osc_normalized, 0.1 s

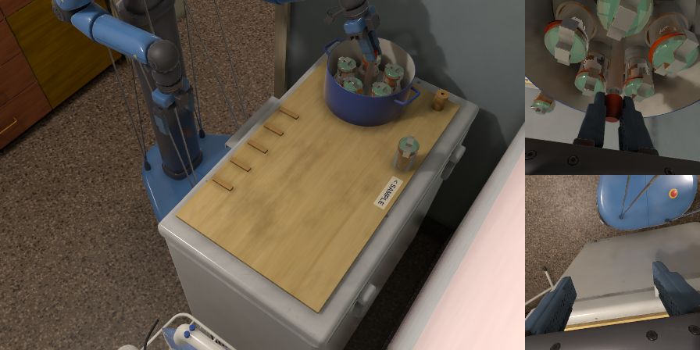R 174 -215 953, 0 0 -100, 0 100 0, 94. L 516 245 1029, 53 0 -85, 0 100 0, 20. Base. Camera 921 -814 2000, -35 46 -82, 80 59 -1

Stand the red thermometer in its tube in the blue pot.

[0.000, 0.000, 0.000, 0.000, 0.000, 0.000, -1.00, -0.003, -0.003, -0.019, 0.000, 0.000, 0.000, 1.00, 0.000, 0.000, 0.000]
